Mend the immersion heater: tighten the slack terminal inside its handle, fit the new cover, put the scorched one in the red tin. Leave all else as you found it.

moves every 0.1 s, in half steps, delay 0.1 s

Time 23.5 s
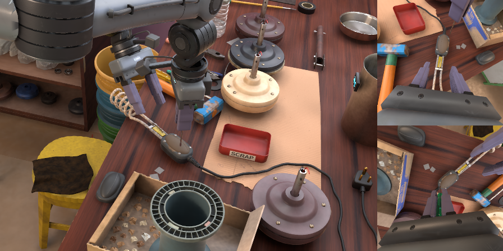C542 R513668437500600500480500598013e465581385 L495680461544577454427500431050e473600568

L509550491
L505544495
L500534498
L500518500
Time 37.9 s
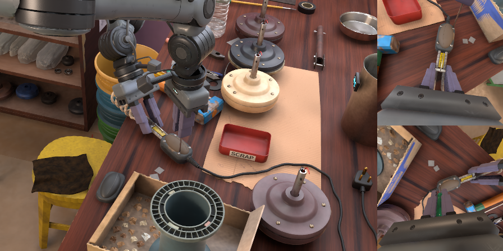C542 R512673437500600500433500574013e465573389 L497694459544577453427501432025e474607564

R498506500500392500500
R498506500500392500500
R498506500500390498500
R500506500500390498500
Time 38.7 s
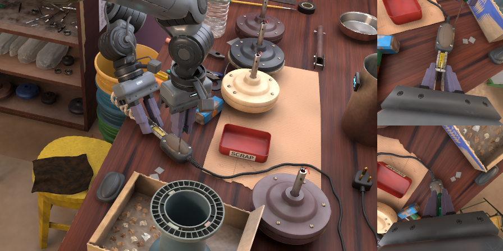C542 R512673437499600500430500429013e465564393 L497694459544577453427501432025e474607564

R500506498500390498500e500500502
R500506498500390498500e502508498
R502506500500390498500e502510498
R502506500500392500500e500504500
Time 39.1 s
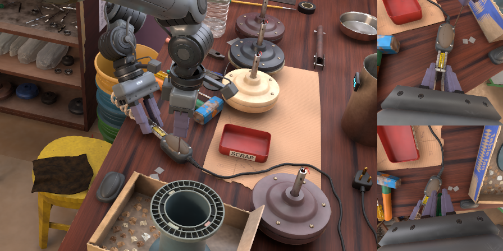C542 R512673436499600500505500400013e465565393 L497694459544577453427501432025e474607564

R502506500500392500500e500502502
R500506500500390498500e500498500
R500506500502390498500e500500498
R502506500502390500500e500502498
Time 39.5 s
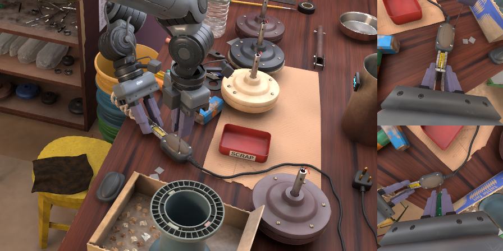C542 R512673436499600500576500435013e465564393 L497694459544577453427501432025e474607564

R500506500500390500500e500500500
R500506500500390498500e501508496
R500506500502390498500e501508496
R500506500502400500500e500500500
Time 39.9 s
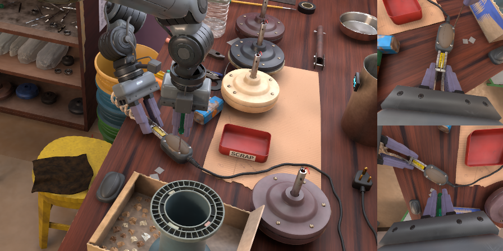C542 R512673436500600499600500501013e465564393 L497694459544577453427501432025e474607564

R500506502500436500500
hold
hold
hold
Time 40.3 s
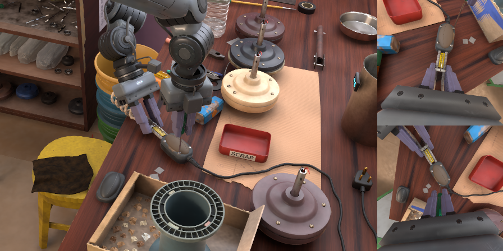C542 R512673436500600499593501537013e465564394 L497694459544577453427501432025e474607564

R500500500
R500494500502504500500
R500494500502542500500
R500496500500584500500
R500500500498604500500
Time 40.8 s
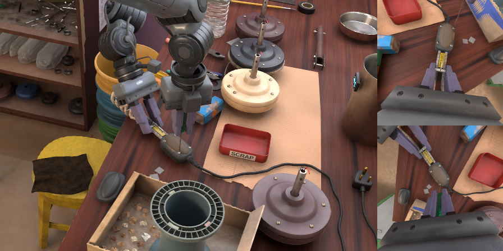C542 R512672436500600500599500515013e465566391 L497694459544577453427501432025e474607564

R500500500500606500500
R500500500500604500500
R500500498500606500500
R500500502500606500500
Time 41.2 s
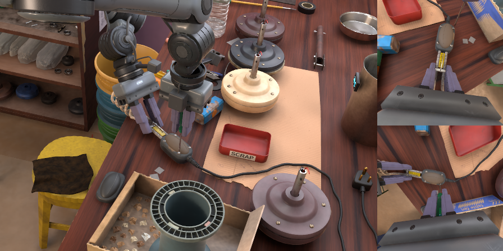C542 R512672436500600500579500439013e465573388 L497694459544577453427501432025e474607564

R500500500500606500500
R500500500498606500500e502512500
R500500500498606500500e501496506
R500500502500604500500e498496502
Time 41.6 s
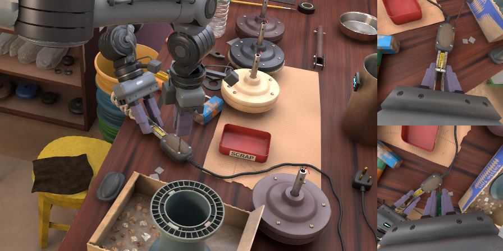C542 R512672436500600500509500400013e465576387 L497694459544577453427501432025e474607564

R500500502500606500500e502500500
R500500500500606500500e500498500
R500500500500606500500e502502498
R502500500500606500500e502498500
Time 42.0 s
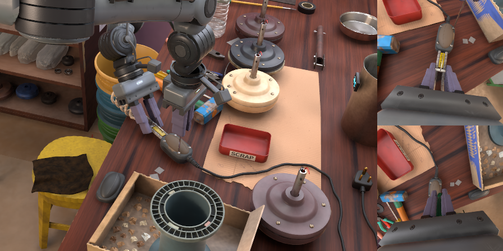C542 R512672437500600500434500425013e465576387 L497694459544577453427501432025e474607564

R500500500500606500500e500498500
R500498500500606500500e502500498
R502502500500606500500e500498502
R502502500500606500500e502498502
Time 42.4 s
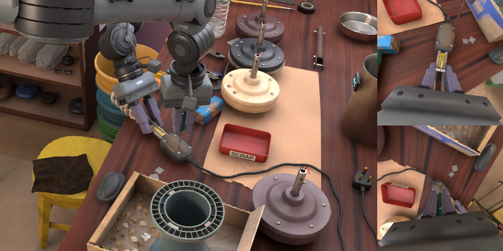C542 R512672437500600500401500487013e465576387 L497694459544577453427500432025e474607564

R500498500500606500500e500502498
R500500500500606500500e498500500
R500500500500606500500e498502500
R500500500500606500500e500500500
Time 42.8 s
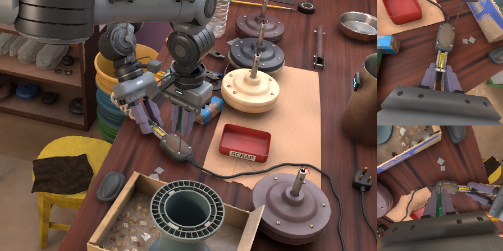C542 R512672437500600500430500571013e465576387 L497694459544577453427501432025e474607564

R500500498500598500500
R500506500500560500500
R500512500500514500500
R500508502500458500500e501488508
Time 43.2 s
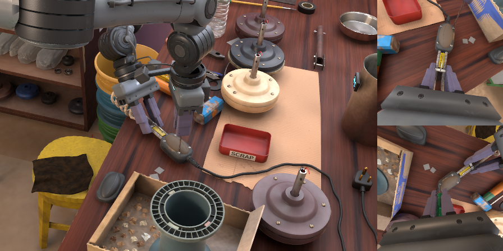C542 R512673436500600500479500598013e465578387 L497694459544577453427501432025e474607564

R500506502500414500500e501478510
R500506500500396500500
R500506500500392500500
R500506500500390500500
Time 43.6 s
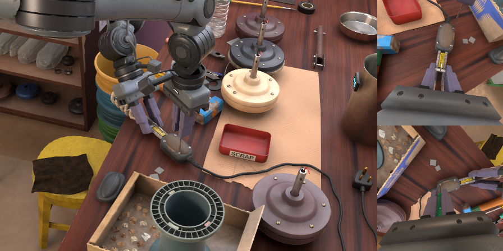C542 R512673437500600500433500575013e465574388 L497694459544577453427501432025e474607564

R498506500500390500500
R498506500500390498500
R498506500500390498500e498470516
R500506498500392500500
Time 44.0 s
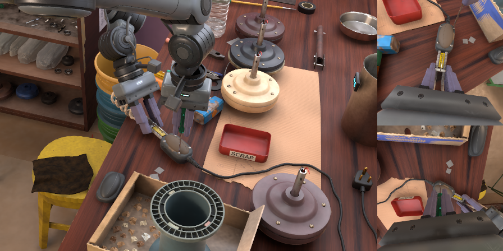C542 R512673437500600500400500492013e465566391 L497694459544577453427501432025e474607564

R500506498500392500500e499488510
R500506498500390498500e500500502
R500506498500390498500e500502498
R500506498500390498500e502508500
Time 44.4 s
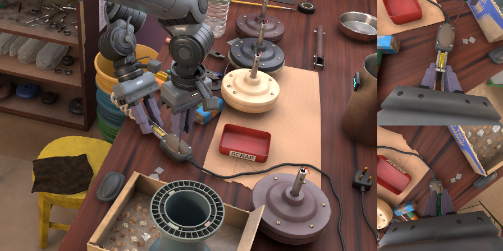C542 R512673437499600500438500422013e465564393 L497694459544577453427501432025e474607564

R500506498500390498500e500500500
R502506500500392500500e500502500
R502506500500392500500e500504500
R500506500502390498500e500498500
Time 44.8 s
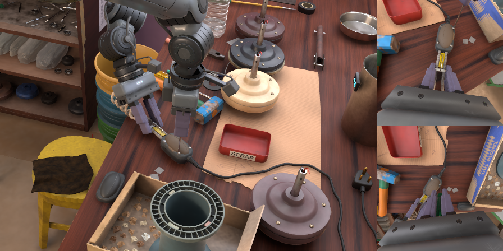C542 R512673436499600500514500401013e465564393 L497694459544577453427501432025e474607564

R500506500502390498500e500498500
R500506500500392498500e500502498
R502506500500392500500e500504498
R502506500502390500500e501508496
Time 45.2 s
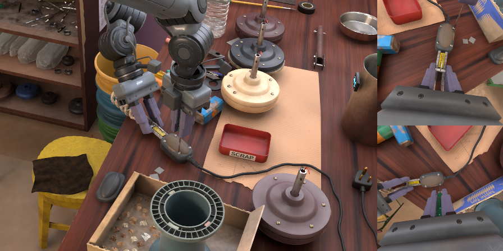C542 R512673436500600499582500443013e465564393 L497694459544577453427501432025e474607564

R500506500502390500500e501506496
R500506500500390498500e500500502
R500506502500398498500e500502502
R500506500502436500500
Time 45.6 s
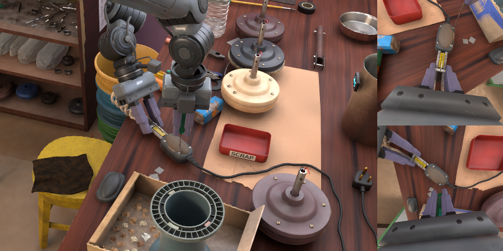C542 R512673436500600499598500520013e465564393 L497694459544577453427501432025e474607564

R500506500502476500500
hold
hold
R500500502
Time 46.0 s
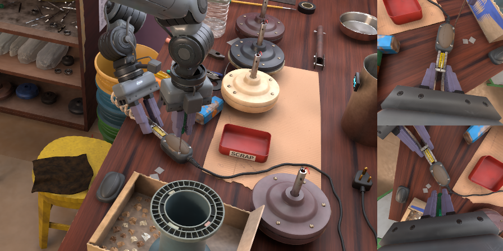C542 R512673436500600500593500538013e465564393 L497694459544577453427501432025e474607564

R500494502500506500500
R500494500500544500500
R500496498500584500500
R500500498500602500500
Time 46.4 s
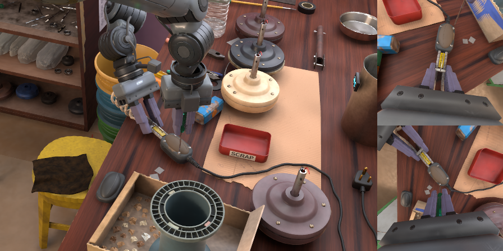C542 R512672436500600500600500505013e465566391 L497694459544577453427500432025e474607564

R500500500500606500500
R500500500500606500500
R500500500500604500500
R498500502500604500500
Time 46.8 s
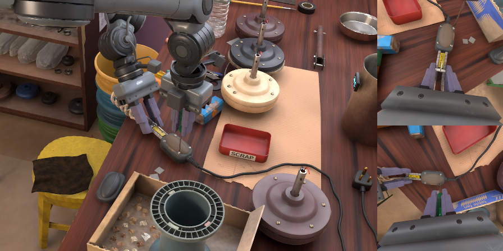C542 R512672436500600500579500438013e465571388 L497694459544577453427500432025e474607564

R500500500500606500500e499516494
R500502500500606500500e500508498
R500500500500606500500e500500500
R500500502500606500500e500504500
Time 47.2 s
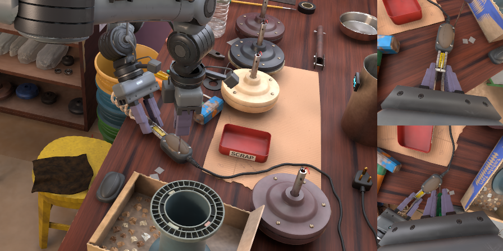C542 R512672436500600500499500400013e465575387 L497694459544576453427501432025e474606563

R500500502500606500500e500504500
R500500500500606500500e500494502
R502498500500606500500e500494502
R500500500500606500500e498502500
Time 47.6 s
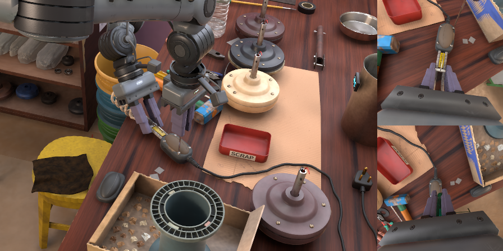C542 R512672437500600500426500433013e465575387 L497694459544577453427500432025e474607564

R500500500500606502500e500502502
R502500500500606500500e502506500
R500500500500606500500e500502498
R500500500500606500500e500494502
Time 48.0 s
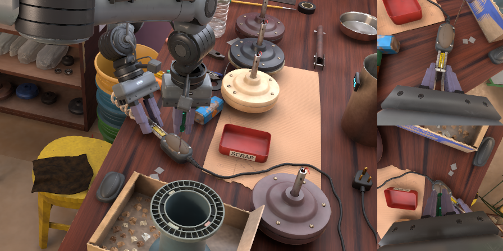C542 R512672437500600500400500498013e465576387 L497694459544577453427500432025e474607564

R500500500500606500500e502498500
R502500500500606500500e502500500
R500500498500606500500e500502498
R500500500500606500500e502500500
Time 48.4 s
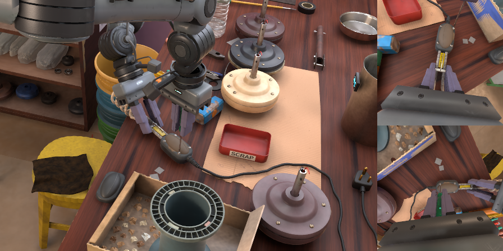C542 R512672437500600500437500578013e465576387 L497694459544577453427501432025e474607564

R500502500500598500500
R502506500500560500500
R500512498500514500500
R500508500500458500500
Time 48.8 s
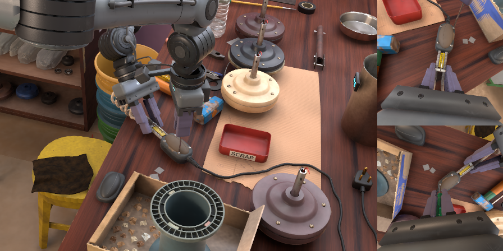C542 R512673436500600500478500598013e465578387 L497694459544577453427501432025e474607564

R500506502500414500500
R498506502500394500500
R498506500500390500500
R498506500500392500500
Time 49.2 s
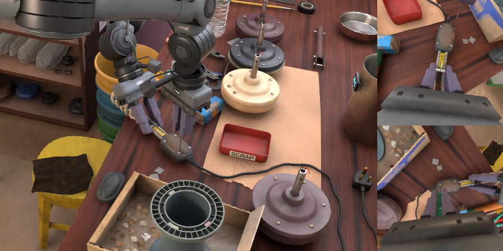C542 R513673437500600500419500559013e465573388 L497694459544576453427501432025e474607564

R498506500500392500500e500470512
R498506500500390500500
R498506500500390500500
R498506500500390498500
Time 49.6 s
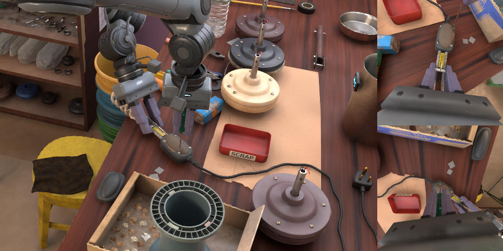C542 R512673437499600500402500482013e465567391 L497694459544576453427500432025e474607564

R498506498500390498500
R500506498500392500500e499494506
R500506498500392500500e502510500
R500506498500390498500e500502500
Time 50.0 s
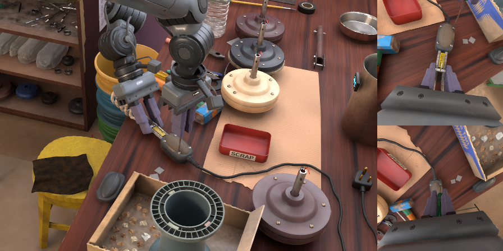C542 R512673437499600500446500416013e465565393 L497694459544576453427501432025e474607564

R500506498500390498500e500500500
R500506498500392498500e500502500
R500506498500392500500e500500500
R500506498500390500500e500500502
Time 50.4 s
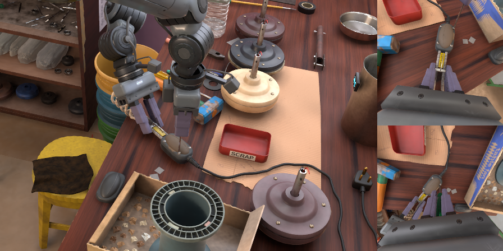C542 R512672436499600500524500403013e465564393 L497694459544576453427501432025e474607564

R500506500500390498500e500502502
R500506500500390498500e501508496
R500506500500390498500e502508498
R502506500502392500500e500500500
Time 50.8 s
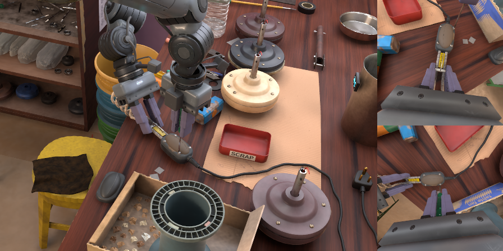C542 R512672436500600499588500452013e465564393 L497694459544576453427500432025e474607564

R502506500502392500500e500502500
R500506500500390498500e500500500
R500506500500398498500e500498502
R500506500500436500500
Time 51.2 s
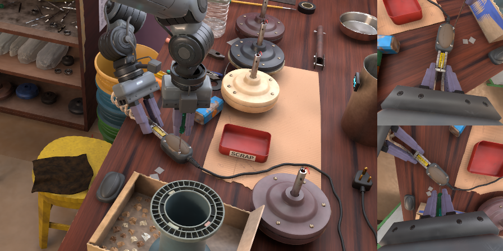C542 R512672436500600500596500529013e465563393 L497694459544576453427501432025e474607564

R500506500500476500500
hold
hold
R500500500
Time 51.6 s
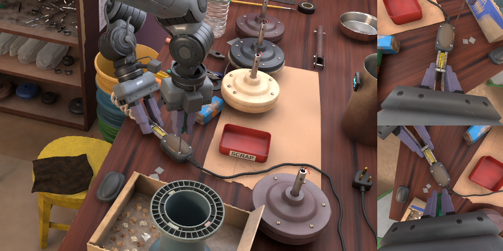C542 R512672436500600500593501538013e465563394 L497694459544576453427500432025e474607564

R500494500500506500500
R500494500500544500500
R500496500500586500500
R498500498500604500500
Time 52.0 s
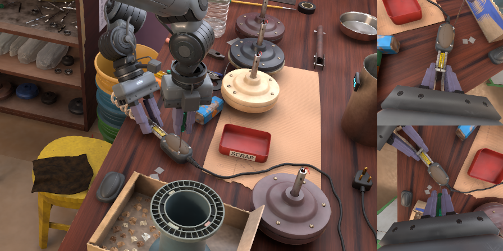C542 R512672436500600500599500514013e465564393 L497694459544576453427500432025e474607564

R500500500500606500500
R500500500500608500500
R500500500500608498500
R500500500500606500500
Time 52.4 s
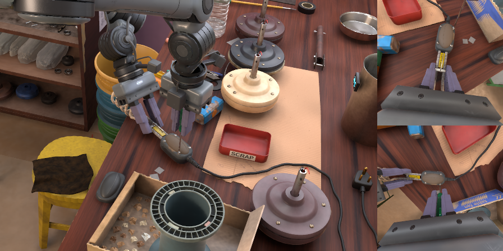C542 R512671436500600500571500429013e465572388 L497694459544576453427501432025e474607564

R500500500500606500500e501522492
R500500500498608500500e502512500
R500502502500608500500e500500502
R500500502500608500500e502498500
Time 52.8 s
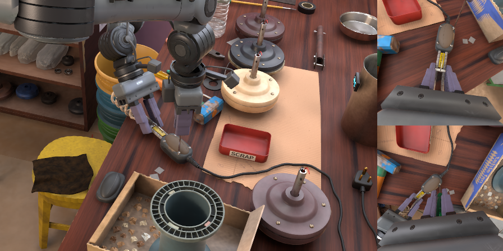C542 R512672436500600500506500400013e465575387 L497694459544577453427500432025e474607564

R500500500500606500500e500498500
R500500500500608500500e500498500
R500498500500608500500e502502498
R500500500500608500500e502502498
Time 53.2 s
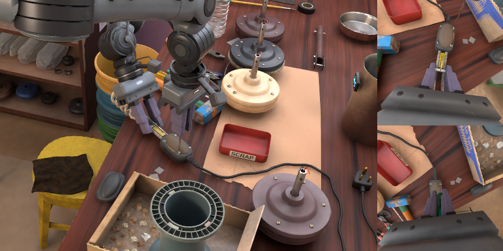C542 R512671436500600500423500436013e465575387 L497694459544577453427501432025e474607564

R502502500500608500500e500498502
R500500502500608500500e500500502
R500500502500600500500
R500506500500562500500
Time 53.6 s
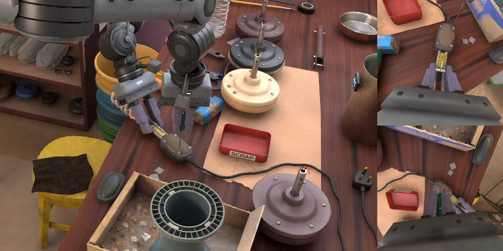C542 R512672437500600500401500511013e465576387 L497694459544577453427501432025e474607564

R500512498500512500500
R502508500500456500500
R500506500500412500500
R498506500500394500500
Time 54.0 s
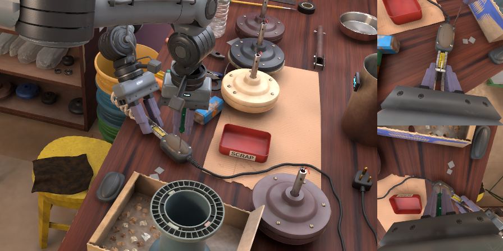C542 R513672437500600500401500486013e465576387 L497694459544577453427500432025e474607564

R498506498500390500500
R498506498500390500500
R498506498498390500500
R498506498498390500500
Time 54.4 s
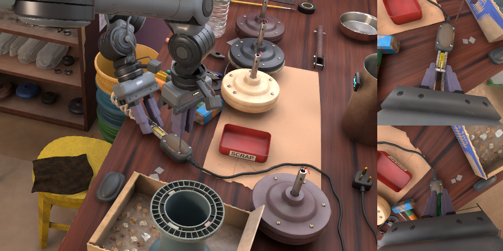C542 R512672437500600501443500418013e465570390 L497694459544577453427501432025e474607564

R498508498500390500500
R498508498500390498500
R500506498500388498500
R500508498498388498500e499490510
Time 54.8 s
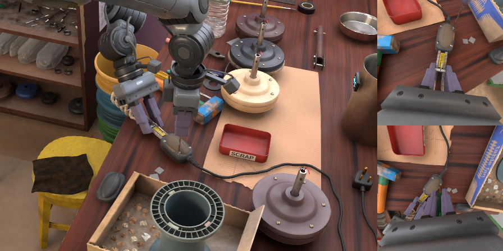C542 R512672437499600501511501401013e465565392 L497694459544577453427501432025e474607564

R500508498500388498500e502508500
R500508498500390500500e500504498
R502508498500390500500e500504502
R500508498500390498500e500500500
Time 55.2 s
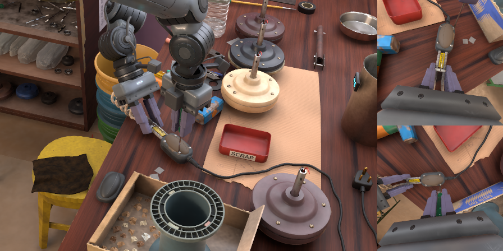C542 R512672437499600500587501451013e465564393 L497694459544577453427501432025e474607564

R500508498500390498500e500500498
R502508500500388498500e500504498
R502508500500398500500e501512496
R500508500500436498500e501510496
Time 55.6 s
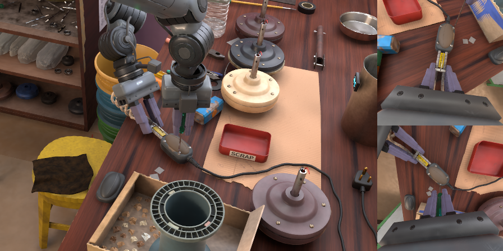C542 R512672436499600500596501529013e465564393 L497694459544577453427501432025e474607564

R500508500502476498500
hold
R500508500500498500500
hold
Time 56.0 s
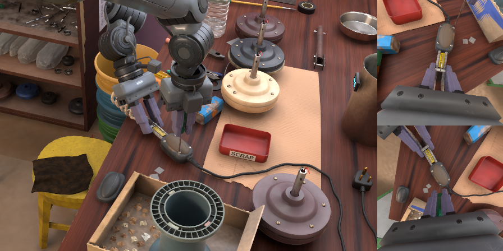C542 R512672436499600500592501538013e465564393 L497694459544577453427501432025e474607564

hold
R500500500
R500492500500506498500
R500490500500544500500
R500492500500584500500
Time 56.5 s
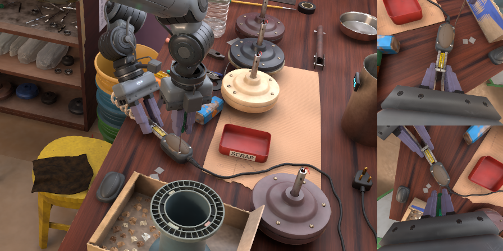C542 R512671436500600500595500532013e465565392 L497694459544577453427501432025e474607564

R500494500500600500500
R496494503500602500500
R496496503500604500500
R495498507500604500500
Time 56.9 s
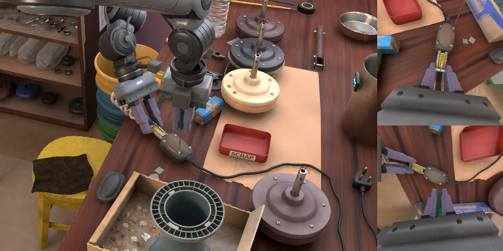C542 R512670437500600500590500457013e465571388 L497694459544576453427500432025e474607564

R491500509500604500500
R491500509500604500500e500510498
R489500511500604500500e501492504
R490500513500604500500e501492506
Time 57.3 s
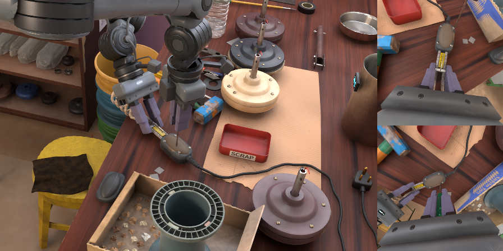C542 R510670438500600500541500409013e465574387 L497694459544577453427500432025e474607564

R488500514500604500500e501496504
R488500514500604500500e501498504
R488500514500604500500e500504502
R490500513500604500500e501502504
